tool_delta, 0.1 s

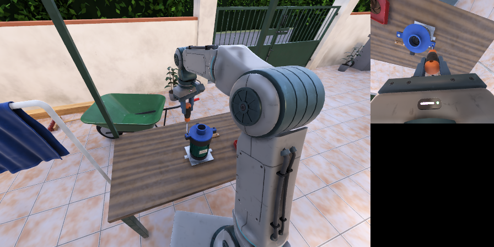R 10 370 503, 3 100 0, -78 2 -62, 31. Base. Head 7 42. Camera 750, 0 67 74, 100 0 0

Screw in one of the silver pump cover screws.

R500498504497500559469 B500500500 E499500
